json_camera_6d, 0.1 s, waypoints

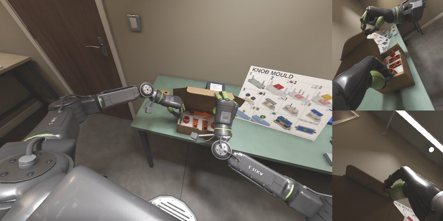R 223 -61 536, 17 -62 76, 5 -77 -64, 0, tips 15 40 124, 24 53 126, 7 53 125, -10 43 55, -22 42 50. L 69 26 662, 34 64 69, -94 18 29, 0, tips 15 -42 124, 24 -49 125, 6 -48 124, -10 -43 56, -22 -41 51. Base. Head 24 48. Camera 1423, 0 -67 -74
{"right": {"position": [0.223, -0.061, 0.536], "rotation": [-0.985, -0.143, 0.101, 0.046, -0.770, -0.636], "gripper": 0.000, "thumb": [0.015, 0.040, 0.124], "index": [0.024, 0.053, 0.126], "middle": [0.007, 0.053, 0.125], "ring": [-0.010, 0.043, 0.055], "little": [-0.022, 0.042, 0.050]}, "left": {"position": [0.069, 0.026, 0.662], "rotation": [-0.055, 0.749, -0.660, -0.940, 0.184, 0.286], "gripper": 0.000, "thumb": [0.015, -0.042, 0.124], "index": [0.024, -0.049, 0.125], "middle": [0.006, -0.048, 0.124], "ring": [-0.010, -0.043, 0.056], "little": [-0.022, -0.041, 0.051]}, "base": [0.000, 0.000, 0.000], "head": [0.418, 0.839]}

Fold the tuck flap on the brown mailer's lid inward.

{"right": {"position": [0.223, -0.047, 0.550], "rotation": [-0.984, -0.142, 0.106, 0.042, -0.770, -0.637], "gripper": 0.000, "thumb": [0.015, 0.038, 0.123], "index": [0.024, 0.056, 0.126], "middle": [0.007, 0.055, 0.125], "ring": [-0.010, 0.042, 0.056], "little": [-0.022, 0.042, 0.051]}, "left": {"position": [0.069, 0.026, 0.662], "rotation": [-0.055, 0.749, -0.660, -0.940, 0.184, 0.287], "gripper": 0.000, "thumb": [0.017, -0.054, 0.119], "index": [0.022, -0.045, 0.123], "middle": [0.005, -0.043, 0.122], "ring": [-0.011, -0.043, 0.056], "little": [-0.022, -0.042, 0.051]}, "base": [0.000, 0.000, 0.000], "head": [0.403, 0.838]}
